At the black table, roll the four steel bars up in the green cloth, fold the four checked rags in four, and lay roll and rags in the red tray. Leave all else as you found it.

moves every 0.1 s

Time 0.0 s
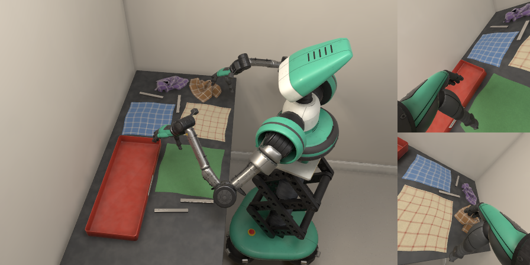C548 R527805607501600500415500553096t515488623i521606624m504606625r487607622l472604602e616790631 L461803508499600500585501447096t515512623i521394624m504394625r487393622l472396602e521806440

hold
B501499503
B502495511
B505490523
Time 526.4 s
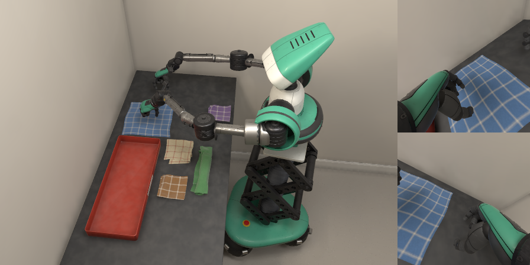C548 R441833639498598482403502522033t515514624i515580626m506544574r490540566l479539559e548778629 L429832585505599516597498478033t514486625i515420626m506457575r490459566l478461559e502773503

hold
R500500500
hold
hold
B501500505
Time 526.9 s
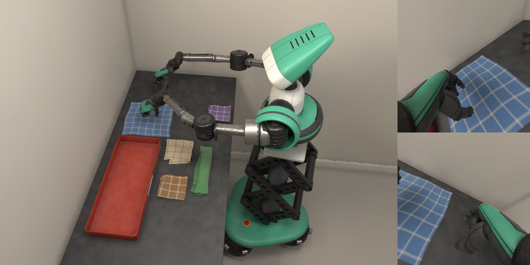C548 R441834640498598483402502522033t515514624i515580626m506544574r490540566l479539559e548778629 L429832585505598516597498477033t514486625i515420626m506457575r490459566l478461559e501773503

B503500519
B506500536
B507500544
B506500539
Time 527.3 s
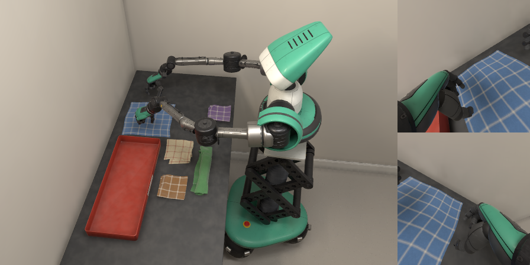C548 R429834625499598482401502513033t515514624i515580626m506544574r490540566l479539559e539778625 L423832569504598517599498487033t514486625i515420626m506457575r490459566l478461559e503773496

B504500523
hold
hold
hold
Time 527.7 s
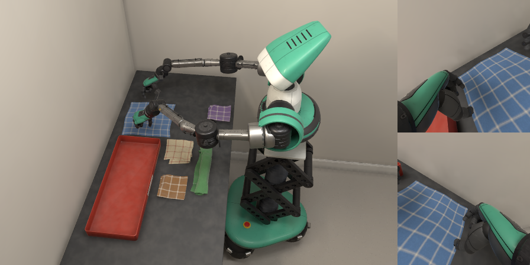C548 R426833621500598482401501510033t515514624i515580626m506544574r490540566l479539559e534778623 L422832565503598517599499489033t514486625i515420626m506457575r490459566l478461559e503773492

hold
hold
R500502500 L500503500
R501505501 L501505501
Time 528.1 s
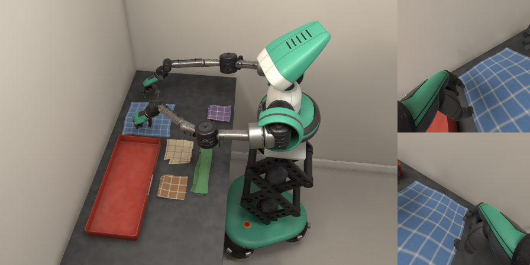C548 R426834621500598483401502510033t515514624i515580626m506544574r490540566l479539559e534778623 L422833565503598517599498489033t514486625i515420626m506457575r490459566l478461559e503773492

R502511502 L502511501
R503516502 L502516501
R503519502 L502520501
R502520502 L501520501
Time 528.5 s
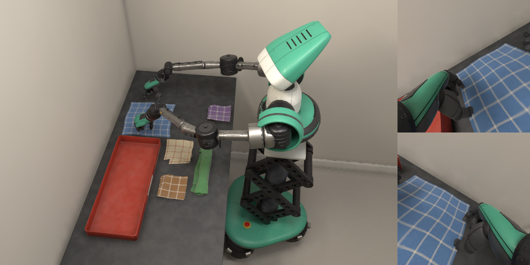C548 R427841622500598482401502510033t515514624i515580626m506544574r490540566l479539559e535780622 L423839565503598517599498489033t514486625i515420626m506457575r490459566l478461559e504776494

R501518502 L501518501
R501514501 L501515500
R501510501 L501510500
R500508499 L500508499
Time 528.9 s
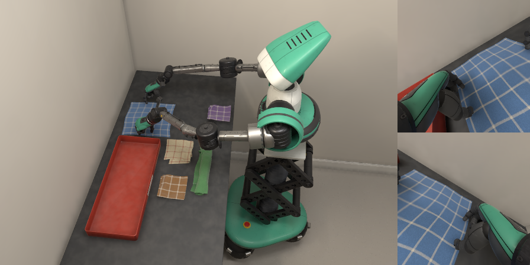C548 R428846622500598482401502510033t515514624i515580626m506544574r490540566l479539559e534782619 L423845566504598517599498489033t514486625i515420626m506457575r490459566l478461559e505779495

R500505499 L500505500
R500503500 L500504500
Ri500501500
Li500499500
